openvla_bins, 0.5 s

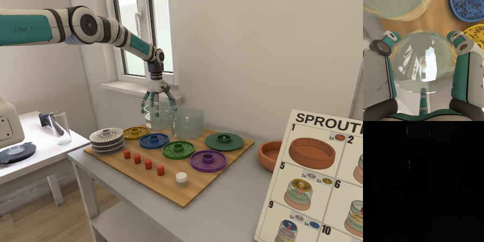R -108 -61 1095, 5 93 36, -93 -8 35, 150, tips 0 -82 146, 79 -25 146, 49 67 146, -49 68 146, -79 -26 146. Base. Camera 434, -6 -93 -36

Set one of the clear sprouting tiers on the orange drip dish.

128 115 122 128 128 128 214 128 145 131 96 139 130 109 101 130 148 102 130 160 139 130 128 128 128
